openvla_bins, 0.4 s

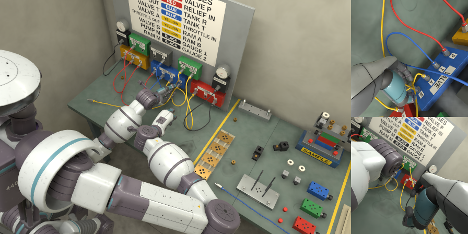R -35 35 1366, 22 25 94, 51 -85 11, 19, tips 24 31 133, 26 86 135, 9 55 93. L -15 -157 1562, 74 -50 45, 20 -47 -86, 37, tips 21 -29 153, 34 -86 155, 9 -87 155. Base. Camera 2067, 2 -59 -80

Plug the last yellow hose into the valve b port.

128 128 128 128 128 128 41 128 128 128 128 128 128 128 128 128 143 122 135 119 138 121 79 128 128 128 128 128 128 128 128 128 128 128 128
